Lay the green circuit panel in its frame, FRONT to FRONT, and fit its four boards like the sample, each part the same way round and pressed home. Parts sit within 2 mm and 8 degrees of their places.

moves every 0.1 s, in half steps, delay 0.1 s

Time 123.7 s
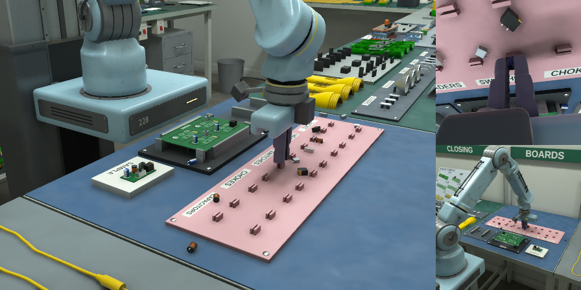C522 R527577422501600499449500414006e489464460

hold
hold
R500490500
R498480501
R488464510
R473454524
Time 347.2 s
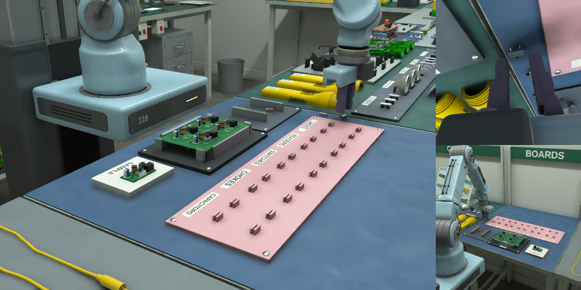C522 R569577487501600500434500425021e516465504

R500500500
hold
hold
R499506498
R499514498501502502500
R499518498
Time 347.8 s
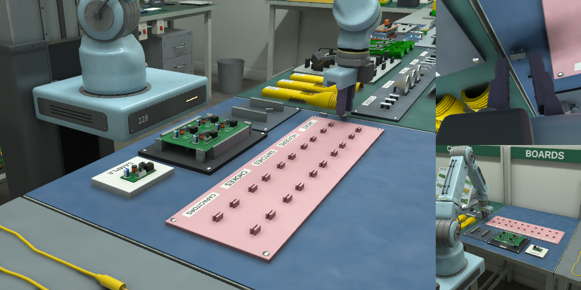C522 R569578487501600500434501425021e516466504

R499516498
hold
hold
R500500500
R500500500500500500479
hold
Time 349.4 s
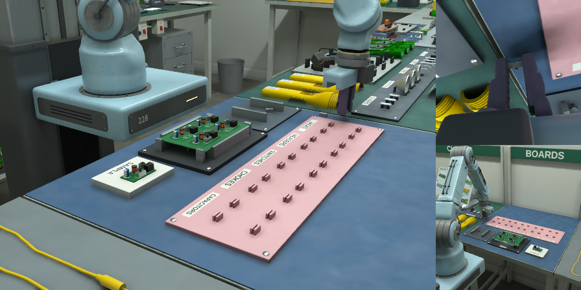C522 R569577486500600500433500426014e517466503

R476480432502486499500
R472494418500484500500
R473506420500486500500
R478516436500488500500
R485524457500492500500
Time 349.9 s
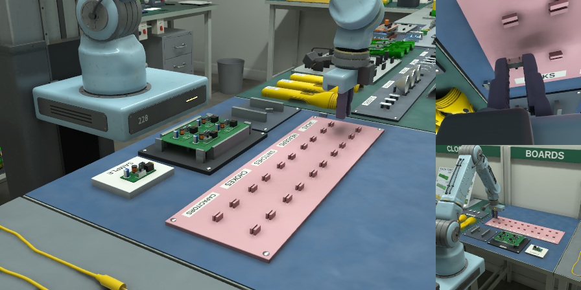C522 R562575467501600500443501418014e511464492

R493528481
R500520496
R502506499500500500510
R500500500500500500506
hold
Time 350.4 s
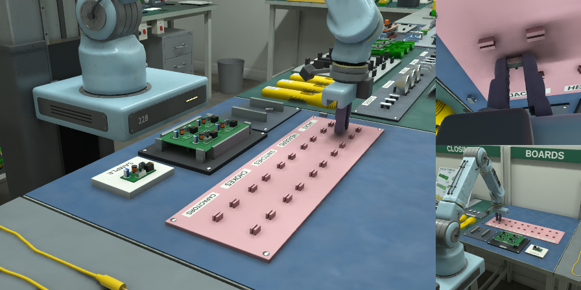C522 R561579463501600500445501416017e512467487

hold
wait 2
R501496502494500490500
R502494503486500478500
R501494502479500471500
R501496502475498464500
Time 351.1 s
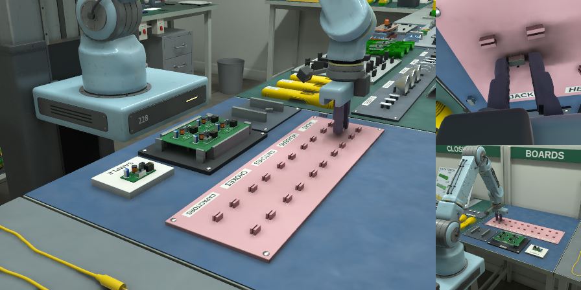C522 R561578463508600496445501416021e511465488

R501496502474498459500
R500498500474500459500
R502498499476500463500
R503496501480500472500
R502496499488500484500
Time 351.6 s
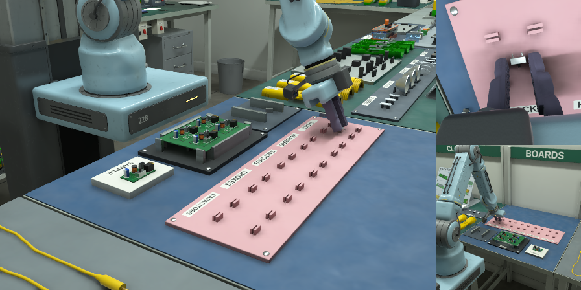C522 R562578464542587475446501416021e509460495

R502500499495500492500
hold
R500500500500500500500
hold
hold
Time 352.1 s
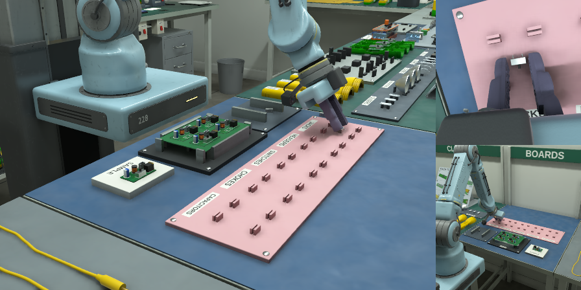C522 R562577464548582470446501416021e510461497

R500502500
R499506498501502502500
R499506498
hold
R500500500500500500479
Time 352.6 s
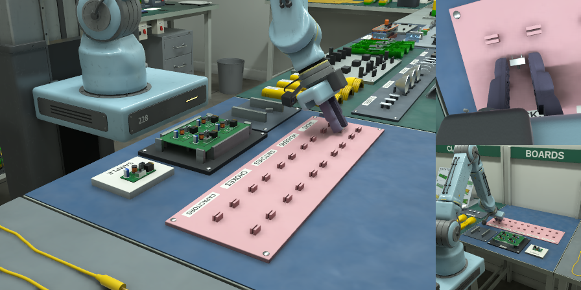C522 R562578463547583470445501416021e510461497

hold
hold
hold
hold
hold
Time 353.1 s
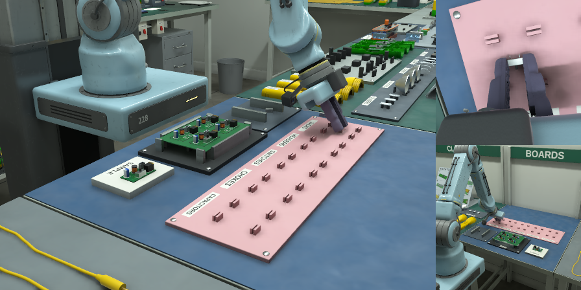C522 R562578463547583470445501416015e510461497

hold
hold
R500488500
R499474498501500502500
R490470488509500514500
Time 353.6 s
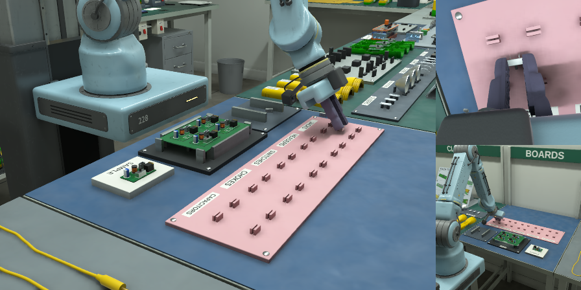C522 R562576463547583470445501416014e510461497

R481474477517500527500
R472482468524500534500
R470490467526500538500
R469496465527500542500
R468498464528498544500
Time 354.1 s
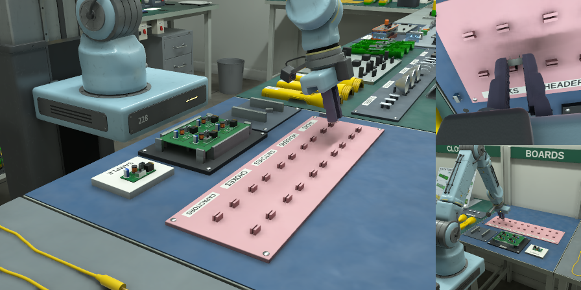C522 R556571456522597486445500416014e502456488

R468498464529500543500
R466500465531500545500
R466502465531500545500
R465502463532500546500
R466502465531500545500
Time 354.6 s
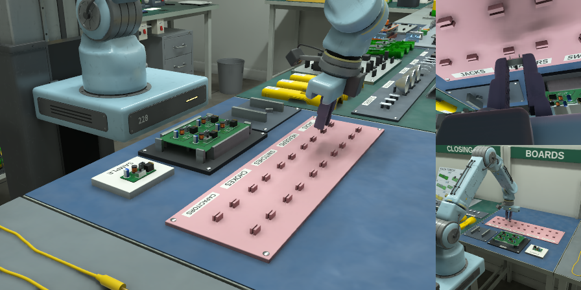C522 R547571446482598512446500416014e505466475

R467502466528500544500
R468504468527500542500
R469504470526500541500
R469504470526500541500
R472504470526500538500
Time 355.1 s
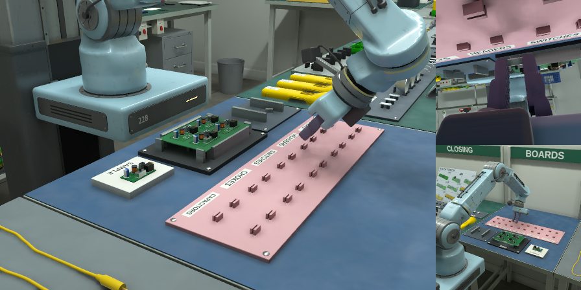C522 R538572437447577534446500416014e512485463

R474508474524500534500
R482516483516500525500
R489522490510500515500
R495516496504500507500
hold
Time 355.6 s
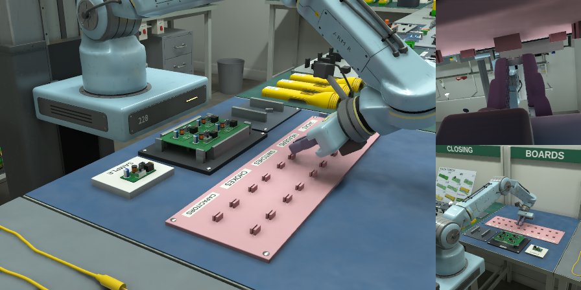C522 R533575431431557544446500416014e516505456

hold
R500500500
R500504500499500503500
R500506500
hold
R497502499
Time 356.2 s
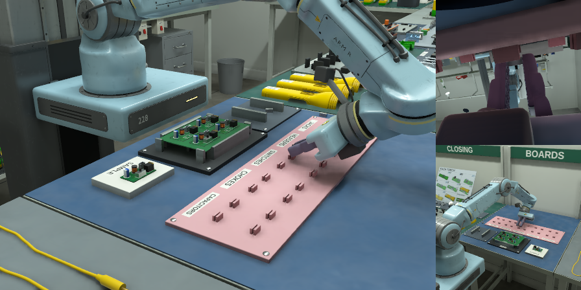C522 R533576431430556544446499416014e517507456

R497504499
R500506500
hold
hold
hold
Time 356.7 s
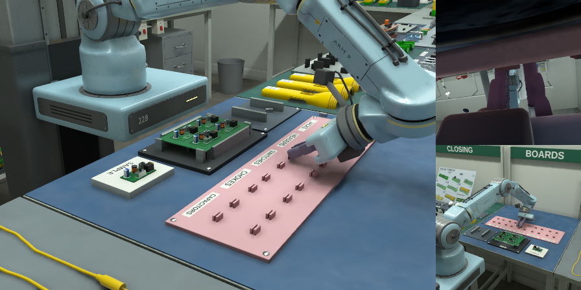C522 R533577431430556544446499416014e517508456

R501500502500500500510
R501500502500500500506
hold
hold
hold
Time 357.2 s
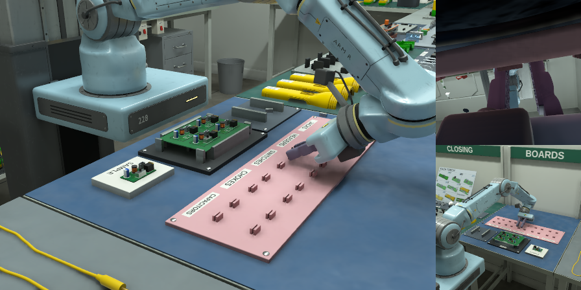C522 R533577431430556544446499416021e517508456

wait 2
R500496500494500490500
R500494500487500480500
R498492501483500473500
R501498502480500468500
R501498502475502464500
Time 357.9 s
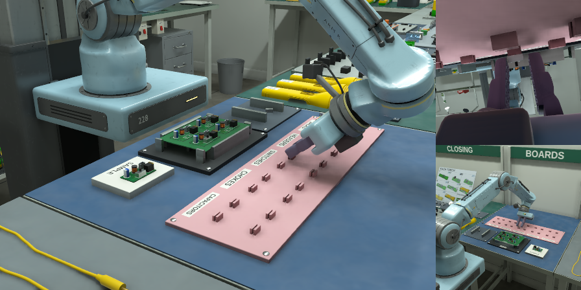C522 R533576431440570538446500416021e514498457

R501496502473502461500
R500496500473500458500
R502496499473498458500
R502496499471498457500
R502496499472500459500
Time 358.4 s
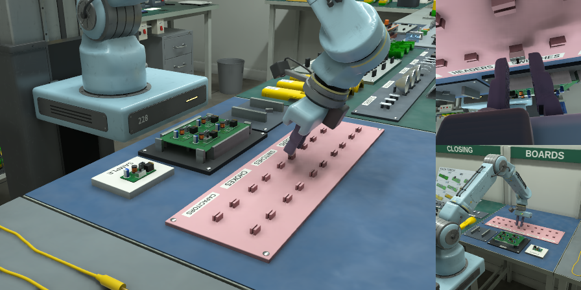C522 R533575432471594519446500416021e503475462

R499496498475500461500
R497498495480500468500
R495500492483500477500
R496500490490500488500
hold
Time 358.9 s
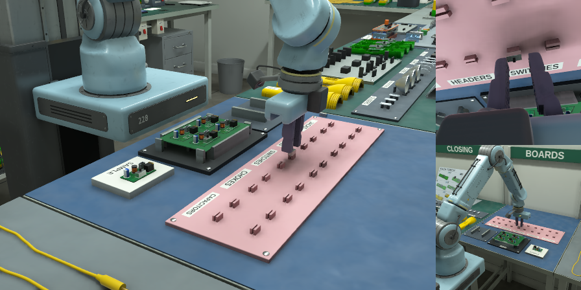C522 R533575431499600500445500416021e493462466

hold
R499504498
R498506497500502500500
hold
R499502498
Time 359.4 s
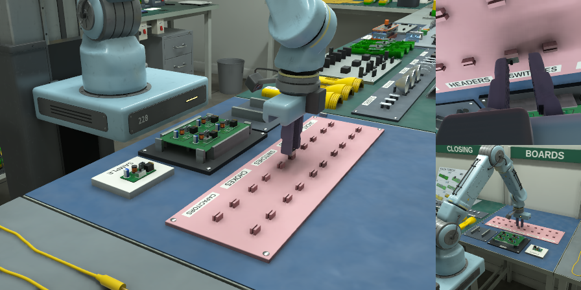C522 R532576430501600499445500417021e493462465

R500500500500500500479
hold
hold
hold
hold
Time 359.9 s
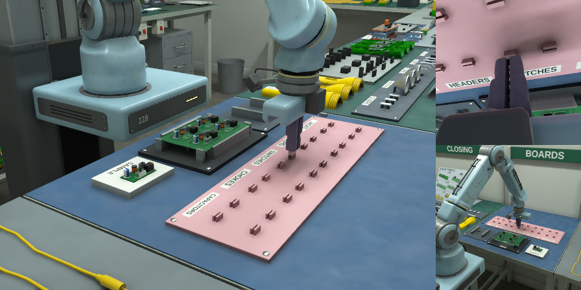C522 R532576430501600499445500417002e493462465

hold
hold
hold
R498488501
R497474502
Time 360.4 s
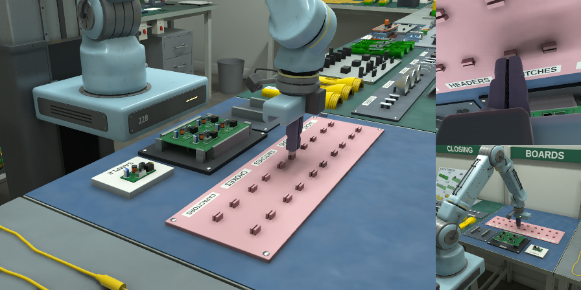C522 R532575430501600500445500417001e493462465

R483466511
R467468523
R447476540500498500500
R433486552
R427494553
